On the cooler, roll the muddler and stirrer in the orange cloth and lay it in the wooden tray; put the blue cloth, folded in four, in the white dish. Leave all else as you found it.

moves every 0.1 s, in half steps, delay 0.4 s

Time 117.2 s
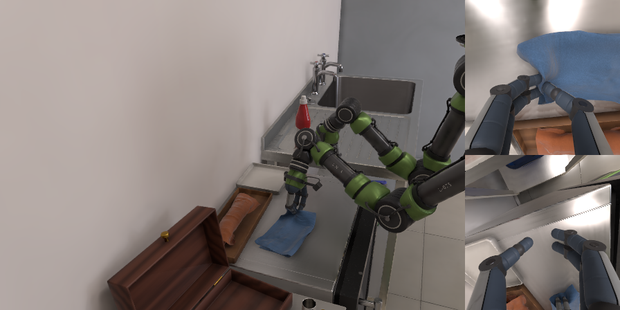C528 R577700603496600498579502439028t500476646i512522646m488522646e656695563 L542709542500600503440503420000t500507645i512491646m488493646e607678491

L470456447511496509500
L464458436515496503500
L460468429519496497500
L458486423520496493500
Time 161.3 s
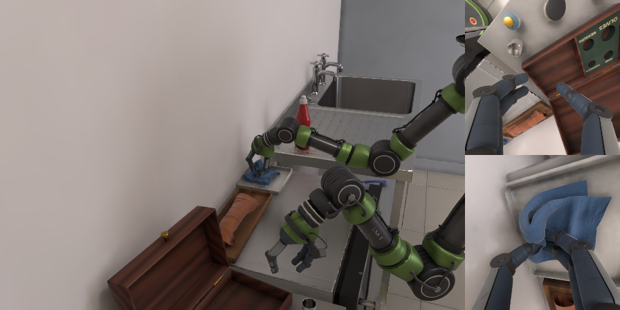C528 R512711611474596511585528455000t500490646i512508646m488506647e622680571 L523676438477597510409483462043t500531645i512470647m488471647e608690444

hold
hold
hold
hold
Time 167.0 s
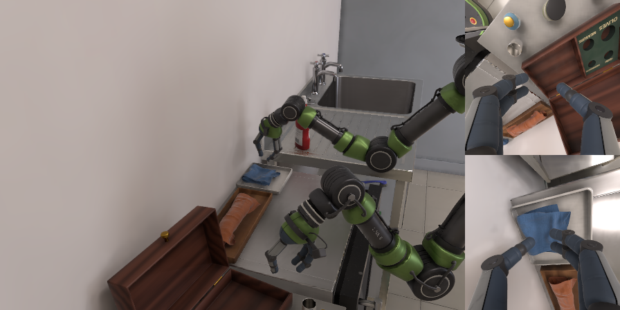C528 R524693614484598507584517449022t500480646i512519647m488519647e621678574 L523676438477597510409483462043t500531645i512470647m488471647e608690444

R582466446497500497500
R554478465
hold
hold
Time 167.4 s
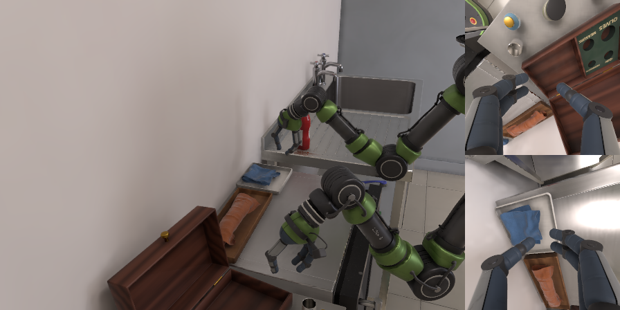C528 R541683604484599506584517448022t500480646i512519647m488519647e629684569 L523676438477597510409483462043t500531645i512470647m488471647e608690444

hold
hold
hold
hold
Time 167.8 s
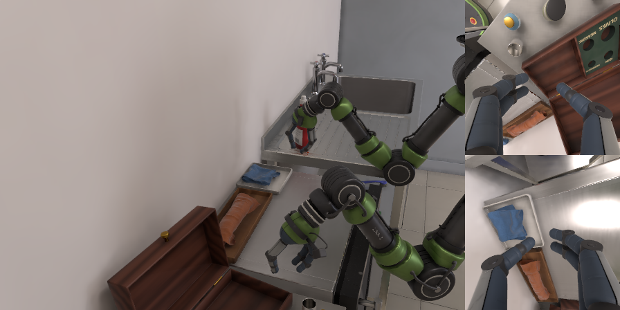C528 R552678597485599506584516448022t500480646i512519647m488519647e633687566 L523676437477597510409483462043t500531645i512470647m488471647e608690444

hold
hold
hold
hold
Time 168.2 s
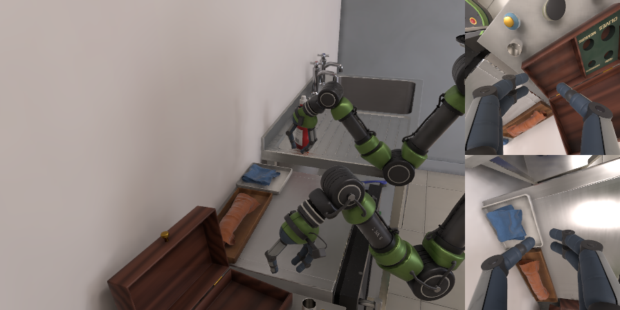C528 R552678597486599505584515448022t500480646i512519647m488519647e633687566 L523676438477597510409483462043t500531645i512470647m488471647e608690444

hold
hold
hold
hold
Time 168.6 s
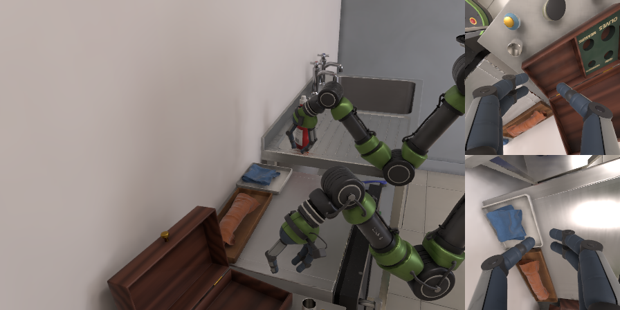C528 R552678597486599505584515448022t500480646i512519647m488519647e633687566 L523676438477597510409483462043t500531645i512470647m488471647e608690444

hold
hold
hold
hold
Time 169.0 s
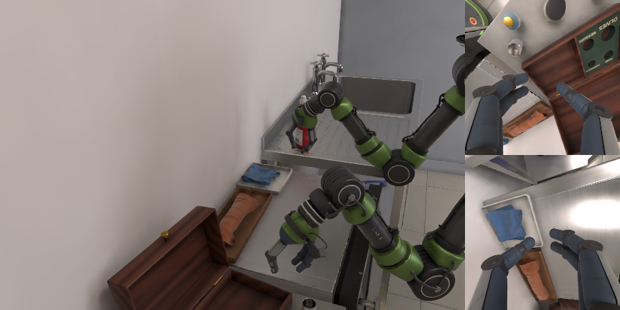C528 R552678597486599505584515448022t500480646i512519647m488519647e633687566 L523676438477597510409483462043t500531645i512470647m488471647e608690444

done
